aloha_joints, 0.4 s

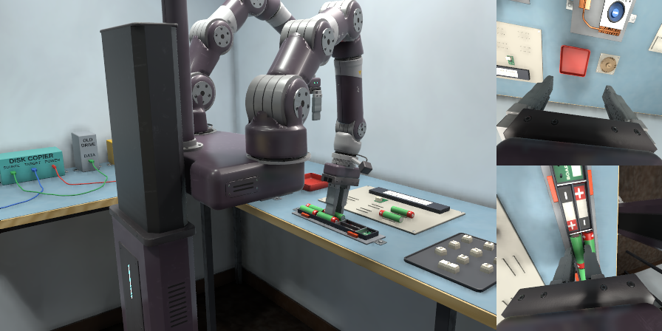R joints -19 45 15 110 11 23 -82, 335 -76 26, -24 -1 -97, -97 -2 24, 21. L joints 6 28 11 86 0 56 -6, 503 235 236, 0 0 -100, 0 100 0, 94. Torso joints 725. Base. Camera -462 -868 431, 54 81 -24, 83 -56 -3
[0.104, 0.486, 0.192, 1.494, 0.000, 0.970, -0.104, 1.00, -0.335, 0.778, 0.269, 1.927, 0.185, 0.404, -1.437, 0.23, 0.725, 0.000, 0.000, 0.000]

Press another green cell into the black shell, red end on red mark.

[0.104, 0.460, 0.253, 1.454, 0.000, 0.976, -0.104, 1.00, -0.404, 0.694, 0.230, 2.216, 0.148, 0.000, -1.338, 0.23, 0.727, 0.000, 0.000, 0.000]
